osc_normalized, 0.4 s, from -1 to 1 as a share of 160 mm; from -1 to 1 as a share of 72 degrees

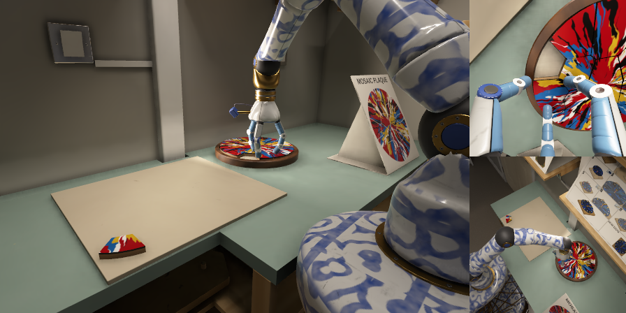R 544 -191 47, 0 0 -100, 39 -92 0, 61, tips 0 -38 146, 32 19 147, -34 19 147. Base. Camera 29 421 294, 68 -66 -32, -69 -72 1

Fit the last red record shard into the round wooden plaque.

[0.000, 0.001, 0.070, 0.000, 0.000, 0.000, 0.11, 0.000, 0.000, 0.000, 0.006, 0.002, 0.000, 0.000, 0.000, 0.000, 0.000, 0.000, 0.000]
